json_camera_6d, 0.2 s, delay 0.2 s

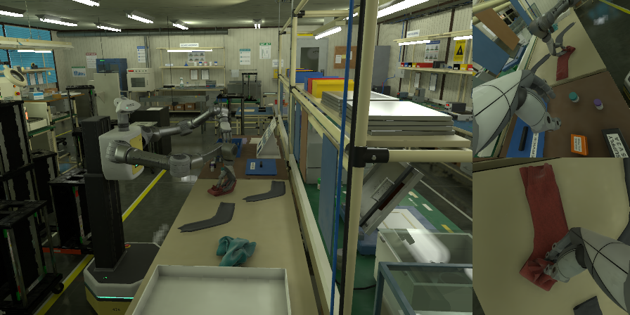R -97 178 2073, -58 80 -16, 62 56 55, 1, tips 17 40 134, 26 56 136, 6 58 135, -11 58 132. L -80 -100 2476, 1 96 27, -32 -25 91, 44, tips 14 -21 134, 25 -81 135, 6 -81 135, -11 -82 131. Base. Camera 1560, -1 -96 -27
{"right": {"position": [-0.097, 0.178, 2.073], "rotation": [-0.527, -0.217, 0.822, 0.620, 0.563, 0.546], "gripper": 0.001, "thumb": [0.017, 0.040, 0.134], "index": [0.026, 0.056, 0.136], "middle": [0.006, 0.058, 0.135], "ring": [-0.011, 0.058, 0.132]}, "left": {"position": [-0.080, -0.100, 2.476], "rotation": [-0.947, 0.096, -0.306, -0.320, -0.248, 0.914], "gripper": 0.044, "thumb": [0.014, -0.021, 0.134], "index": [0.025, -0.081, 0.135], "middle": [0.006, -0.081, 0.135], "ring": [-0.011, -0.082, 0.131]}, "base": [0.000, 0.000, 0.000]}

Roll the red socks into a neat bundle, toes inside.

{"right": {"position": [-0.095, 0.153, 2.067], "rotation": [-0.527, -0.219, 0.821, 0.704, 0.429, 0.566], "gripper": 0.048, "thumb": [0.013, 0.019, 0.134], "index": [0.025, 0.082, 0.135], "middle": [0.007, 0.082, 0.135], "ring": [-0.011, 0.081, 0.131]}, "left": {"position": [-0.080, -0.100, 2.476], "rotation": [-0.947, 0.097, -0.306, -0.320, -0.249, 0.914], "gripper": 0.045, "thumb": [0.013, -0.020, 0.134], "index": [0.025, -0.081, 0.135], "middle": [0.006, -0.081, 0.135], "ring": [-0.011, -0.082, 0.132]}, "base": [0.000, 0.000, 0.000]}
